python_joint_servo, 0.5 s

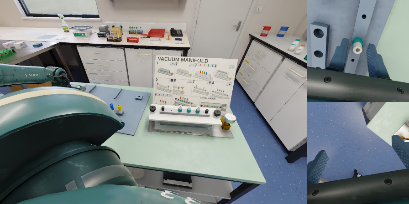R joints 151 25 -119 87 -38 97 -130, 397 -127 442, 0 0 -100, 0 100 0, 110. L joints 69 122 -101 88 -77 62 -94, 109 683 55, 0 0 -100, -82 -57 0, 32. Torso joints 475. Base. Head 47 40. Camera 87 62 512, 52 56 -64, 74 -68 0
right.servo_j([2.632, 0.444, -2.083, 1.518, -0.660, 1.699, -2.261])
right.gripper.move(0.110)
left.servo_j([1.206, 2.127, -1.760, 1.535, -1.336, 1.090, -1.633])
left.gripper.move(0.032)
torso.move(0.475)
base.move(0.000, 0.000, 0.000)
head.move(0.827, 0.699)

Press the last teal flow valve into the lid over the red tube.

left.servo_j([1.206, 2.124, -1.759, 1.531, -1.335, 1.091, -1.635])
left.gripper.move(0.000)
head.move(0.825, 0.699)
